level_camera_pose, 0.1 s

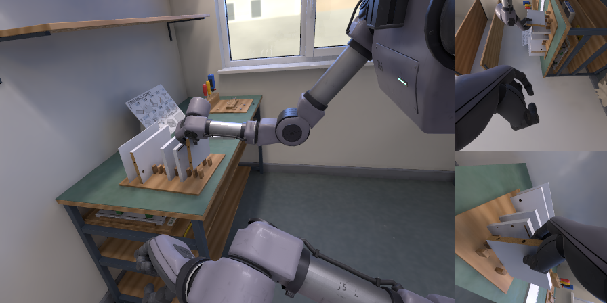R -195 435 923, 18 82 54, -96 4 27, 10, tips 15 34 124, 22 59 125, 5 58 126, -12 56 121, -29 53 109. L -188 392 281, -82 57 0, 14 21 -97, 6, tips 16 -31 108, 22 -62 110, 5 -43 74, -11 -40 66, -27 -38 59. Base. Camera 1417, -5 47 88, 99 11 0
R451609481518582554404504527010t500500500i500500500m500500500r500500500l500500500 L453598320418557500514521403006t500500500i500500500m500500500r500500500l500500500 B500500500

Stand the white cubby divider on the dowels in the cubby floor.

R451606481518582554404504527000t505536481i498479491m500488494r500495498l499500500 L453598320418557500514521403007t500501500
